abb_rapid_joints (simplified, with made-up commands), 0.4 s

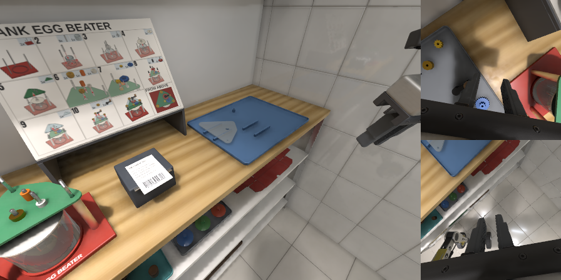R joints 109 77 -79 125 -82 96 39, 376 -298 228, 34 6 -94, 18 -98 0, 18. L joints 96 103 -84 105 -87 87 -4, 336 519 138, 25 -3 -97, -11 -99 1, 38. Torso joints 380. Base. Camera 127 -2 418, 80 -2 -60, -2 -100 0
T_ROB_R: MoveAbsJ [108.6,77.5,-78.9,125.1,-82.0,95.7,38.7], v10, fine, tool0;
T_ROB_R: g_MoveTo 18.1;
T_ROB_L: MoveAbsJ [95.9,103.2,-84.1,105.2,-86.9,87.0,-3.8], v10, fine, tool0;
T_ROB_L: g_MoveTo 37.5;
Set_torso [380.4];
Set_base [0.0,0.0,0.0];

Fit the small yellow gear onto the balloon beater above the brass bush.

T_ROB_R: MoveAbsJ [108.7,77.4,-78.9,125.0,-82.0,95.9,38.7], v10, fine, tool0;
T_ROB_L: MoveAbsJ [92.2,98.6,-88.6,90.9,-96.2,72.7,16.3], v300, fine, tool0;
Set_torso [379.6];
Set_base [-0.3,0.0,0.0];
